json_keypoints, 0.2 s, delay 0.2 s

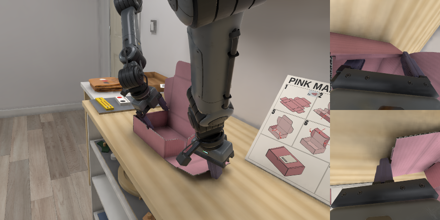R 320 -253 19, 39 12 -91, -30 95 0, 0. L 307 104 52, 58 14 -80, 76 27 59, 86. Base. Camera -93 -693 402, 45 83 -34, 89 -46 6
{"right": {"points": [273.0, -267.5, 127.9, 323.1, -262.1, 18.5, 317.1, -243.0, 18.6]}, "left": {"points": [237.9, 88.0, 148.1, 347.6, 118.5, 82.9, 267.1, 90.1, 20.2]}, "base": [0.0, 0.0, 0.000]}

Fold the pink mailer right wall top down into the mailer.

{"right": {"points": [273.1, -262.5, 135.1, 318.4, -256.5, 23.7, 317.2, -236.7, 26.1]}, "left": {"points": [237.4, 90.6, 140.9, 342.3, 119.4, 68.5, 260.4, 90.8, 12.3]}, "base": [0.0, -0.1, 0.000]}
